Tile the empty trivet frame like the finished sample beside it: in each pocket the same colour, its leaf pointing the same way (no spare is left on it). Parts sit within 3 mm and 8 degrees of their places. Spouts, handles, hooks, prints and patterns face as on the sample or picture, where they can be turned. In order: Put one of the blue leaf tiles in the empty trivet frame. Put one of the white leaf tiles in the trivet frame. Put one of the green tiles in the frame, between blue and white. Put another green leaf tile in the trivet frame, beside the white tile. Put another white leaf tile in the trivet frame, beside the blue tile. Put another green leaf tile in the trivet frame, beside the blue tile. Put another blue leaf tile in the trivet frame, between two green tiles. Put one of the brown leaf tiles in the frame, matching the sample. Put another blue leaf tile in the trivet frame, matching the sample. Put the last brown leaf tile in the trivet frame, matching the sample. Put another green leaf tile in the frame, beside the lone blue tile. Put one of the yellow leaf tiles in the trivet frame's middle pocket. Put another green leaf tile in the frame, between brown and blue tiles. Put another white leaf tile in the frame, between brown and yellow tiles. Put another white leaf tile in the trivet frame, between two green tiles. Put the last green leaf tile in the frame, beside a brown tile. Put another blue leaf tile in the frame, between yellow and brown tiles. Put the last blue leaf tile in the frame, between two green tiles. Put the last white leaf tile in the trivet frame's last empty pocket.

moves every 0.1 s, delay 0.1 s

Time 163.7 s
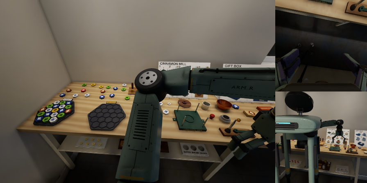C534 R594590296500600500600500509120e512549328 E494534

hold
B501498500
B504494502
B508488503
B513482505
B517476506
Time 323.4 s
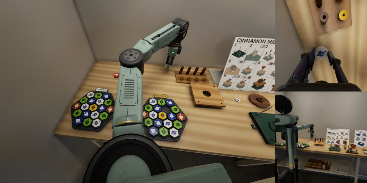C552 R555619401500600501470501405039e487567338 E490552

R489496445498486500500e456500492
R489500446498486500500e461500491
R489500445498485500500e464500490
R489500444499485500500e469500490
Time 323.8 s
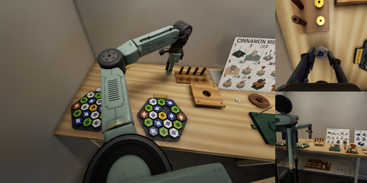C552 R550617379500600501488501401039e470567335 E490552

R489501444499485500500e470499489
R489501446498486500500e473499489
R489500445498486500500e475498489
R490500445499486500500e480498490
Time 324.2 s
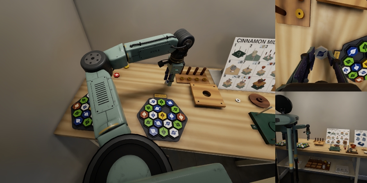C552 R546617357500600501509501400039e458567330 E490552

R490500445499485500500e481497490
R490502445499485500500e482496490
R490504447499486500500
R491507454498487500500
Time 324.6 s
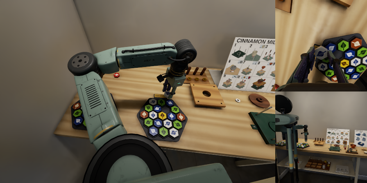C552 R542617338500600501527501404039e453566327 E490552

R493509466498489500500
R496509480499492500500
R499508489499495500500
R500505495
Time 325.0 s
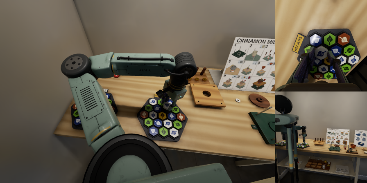C552 R539621322500600500542500409039e449566325 E490552

R500502499500499500500
hold
hold
R499506500
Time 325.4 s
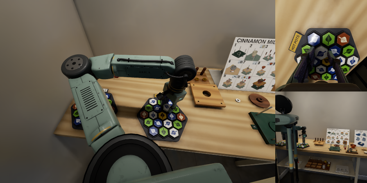C552 R539622322500600500543500410039e449567325 E490552

R499512499
R499512499
R500507500
hold
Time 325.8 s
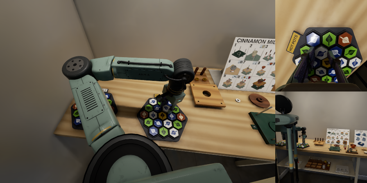C552 R539625321500600500543500410039e448569325 E490552

R500501500500499500511
hold
hold
hold
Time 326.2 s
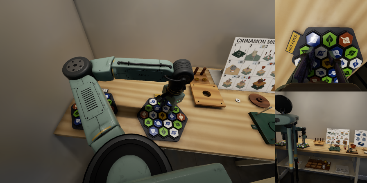C552 R539626322500600500544500410048e448569325 E490552

R500499500
R501494500e501494500
R501485500e500488499
R501474500
